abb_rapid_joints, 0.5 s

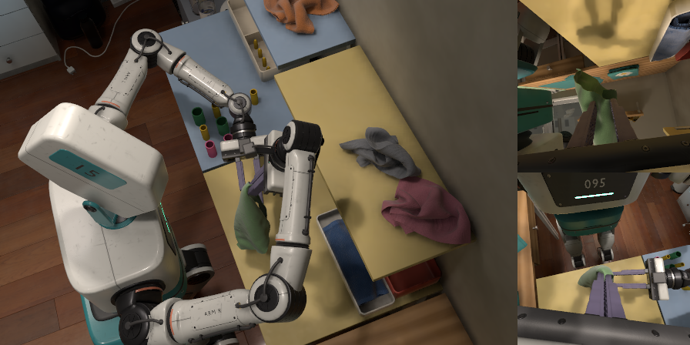R joints 118 19 -87 77 141 -106 -89, 362 -31 369, -40 19 -90, 37 93 4, 2. L joints 88 56 -104 110 -18 46 -93, 363 21 196, -22 -93 -31, 97 -23 0, 28. Torso joints 302. Base. Camera 267 -600 1515, 9 46 -88, 93 -35 -9
T_ROB_R: MoveAbsJ [117.5,19.1,-87.0,76.9,140.9,-106.1,-88.9], vmax, fine, tool0;
T_ROB_R: g_MoveTo 1.9;
T_ROB_L: MoveAbsJ [87.6,55.9,-104.1,110.3,-18.1,46.2,-93.0], vmax, fine, tool0;
T_ROB_L: g_MoveTo 28.4;
Set_torso [302.2];
Set_base [0.0,0.0,0.0];

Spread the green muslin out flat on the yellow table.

T_ROB_R: MoveAbsJ [117.5,19.1,-87.0,76.9,140.9,-106.2,-89.0], vmax, fine, tool0;
T_ROB_R: g_MoveTo 0.0;
T_ROB_L: g_MoveTo 21.3;
Set_base [0.2,0.0,0.0];
